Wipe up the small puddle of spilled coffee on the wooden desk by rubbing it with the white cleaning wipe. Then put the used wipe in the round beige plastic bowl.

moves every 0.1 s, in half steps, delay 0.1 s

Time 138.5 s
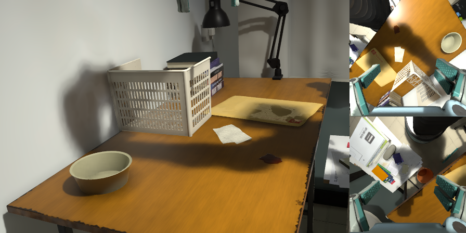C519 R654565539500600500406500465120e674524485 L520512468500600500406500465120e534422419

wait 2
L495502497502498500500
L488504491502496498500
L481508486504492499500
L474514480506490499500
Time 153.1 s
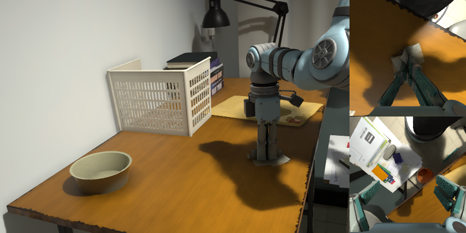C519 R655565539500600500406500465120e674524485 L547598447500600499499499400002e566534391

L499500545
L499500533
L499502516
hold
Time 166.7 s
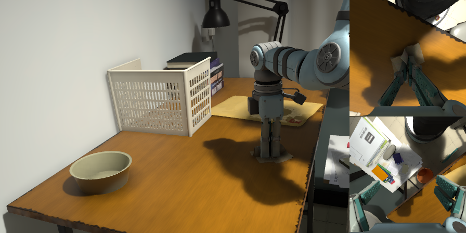C519 R655565539500600500406500465120e674524485 L549598450500600500499500400002e569535394

L500502463
L513502470
L522502484
L522502503
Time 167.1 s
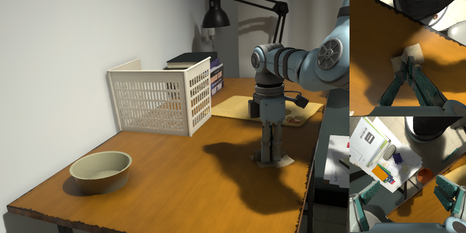C519 R654565539500600500406500465120e674524485 L549598445500600500499500400002e567534388

L516502520
L506502528
L494502527
L486502517
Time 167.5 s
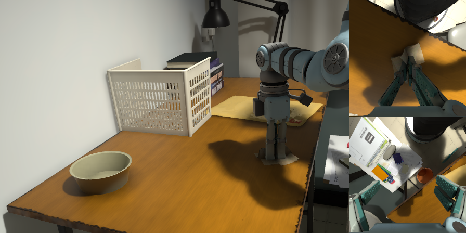C519 R655565539500600500406500465120e674524485 L552598448500600500499500400002e571535391

L481502502
L482502488
L488502479
L496502479
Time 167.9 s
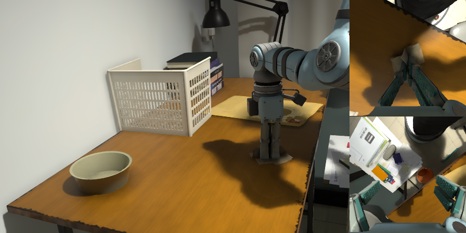C519 R655565539500600500406500465120e674524485 L549598448500600500499500400002e568535392

hold
hold
hold
L490476498
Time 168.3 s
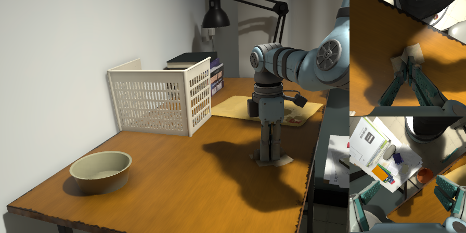C519 R655565539500600500406500465120e674524485 L549598446500600500499500400002e567534390

L477450495
L446440493
L418446491
L404456490
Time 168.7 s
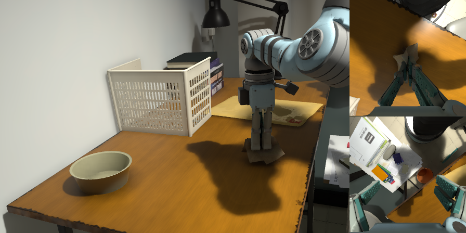C519 R655565539500600500406500465120e674524485 L541588446500600500499500400002e559530388

L404468490
L422478492
L446484495
L472492496
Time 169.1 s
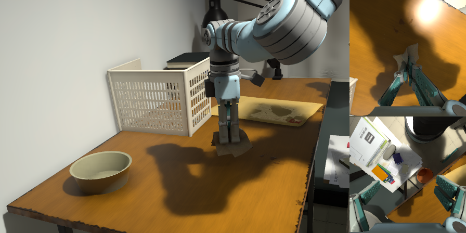C519 R654565539500600500406500465120e674524485 L523582444501600500499500400002e543519387

hold
hold
hold
hold
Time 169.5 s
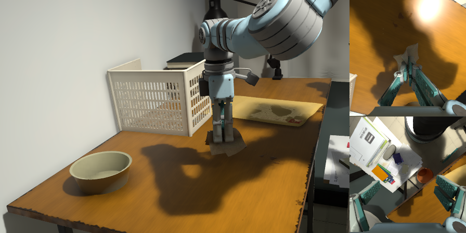C519 R654565539500600500406500465120e674524485 L521582443500600500499500400002e541517387

L521504509
L543508517
L564512528
L577516533
